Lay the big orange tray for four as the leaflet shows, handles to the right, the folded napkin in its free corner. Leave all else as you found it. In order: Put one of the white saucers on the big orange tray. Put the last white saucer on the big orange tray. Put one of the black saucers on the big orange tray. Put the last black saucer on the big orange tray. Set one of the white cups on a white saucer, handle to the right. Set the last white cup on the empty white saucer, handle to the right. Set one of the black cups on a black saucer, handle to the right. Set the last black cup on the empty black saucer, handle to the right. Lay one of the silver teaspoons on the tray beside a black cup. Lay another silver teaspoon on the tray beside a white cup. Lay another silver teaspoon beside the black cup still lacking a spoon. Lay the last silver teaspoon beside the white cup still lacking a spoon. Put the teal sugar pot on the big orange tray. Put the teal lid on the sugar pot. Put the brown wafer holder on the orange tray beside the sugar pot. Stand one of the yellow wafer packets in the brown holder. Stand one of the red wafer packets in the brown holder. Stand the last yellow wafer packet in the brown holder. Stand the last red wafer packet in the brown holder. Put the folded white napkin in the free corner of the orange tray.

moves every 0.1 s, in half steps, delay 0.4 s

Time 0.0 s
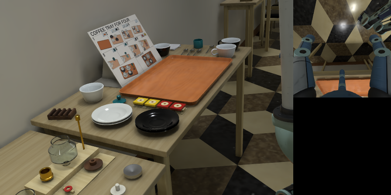C525 R641608537499600500412500453142t500418647i571541647m429541647e621475492

hold
B503499504
B512498514
B524496528
B535495542
B545494553
B553493562
B557492568
B561492573
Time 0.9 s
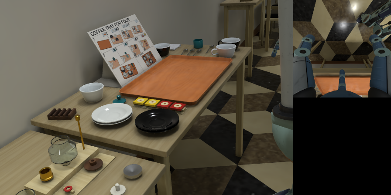C525 R633608545499600501415500448142t500418647i571541647m429541647e617475497

B561493573
B559493571
B555493566
B549494558
B540494548
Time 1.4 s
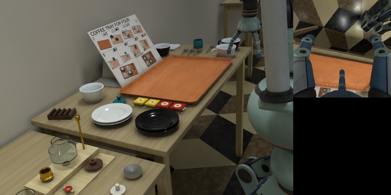C525 R593608577499600500431500428142t500418647i571541647m429541647e591475525

B531495537
B520497524
B508499511
hold
hold
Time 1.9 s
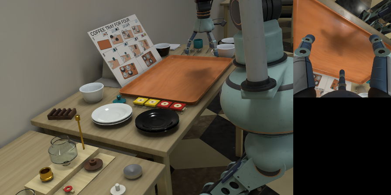C525 R551609596500600500448500414142t500418647i571541647m429541647e559475545

hold
hold
hold
hold
hold
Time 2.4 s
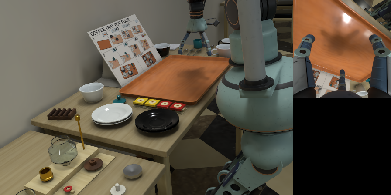C525 R546608597499600500451500413142t500418647i571541647m429541647e553475548

Rt500499499i501501499m499501499
Rt500492496i507504496m493504496
Rt500482489i516509490m484509490
Rt500477484i521512485m479512485
Rt500481484i519511485m482511485
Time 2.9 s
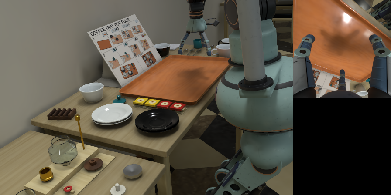C525 R546608597499600500451500413142t500418647i571541647m429541647e553475548

Rt500489490
Ri505503495
hold
hold
R483502484500496500500t500511509i490494507m510494507
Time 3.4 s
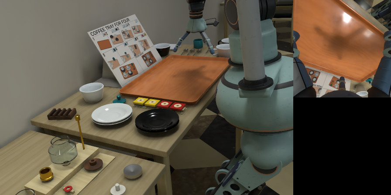C525 R546608597499600500451500413142t500393629i593553632m408553632e553475548

R463504465500492500500t500512510i489493508m511493508
R439508443500488500500t500511509i489494508m511493508
R422510427500484500500t500507505i491495507m508495506
R413512418500482500500t500508504i491495505m508495504
R409512415500482500500t500504503i496498503m502499502
R408512414499482503500t500502502m501500501
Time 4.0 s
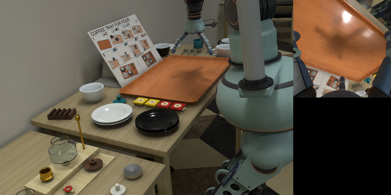C525 R542609593499600500454500411142t500399634i588551634m413550635e551474546

R407512412499480503500t500501502
R407512412498480501500t500510505i485491507m514492507
R407512412498482501500t500501500i499500500m500499500
R408512414498482501500t500499499i502501499m498501499
R408512414498480501500
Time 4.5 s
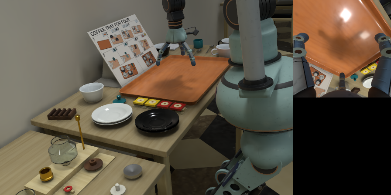C525 R521612574500600500467500406142t500408640i579545641m421545641e539473537

R408514414499480503500
R406514413499482503500
R408512414498482501500
R407512412498482501500
R407514412500482500500
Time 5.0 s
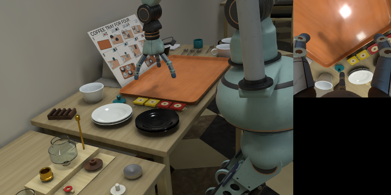C525 R494615548501600500487500401142t500410641i578545642m423545642e525475526

R409514415500480500500
R413512418499482503500
R420512424499484503500
R438510442498488501500
R458506460498492501500
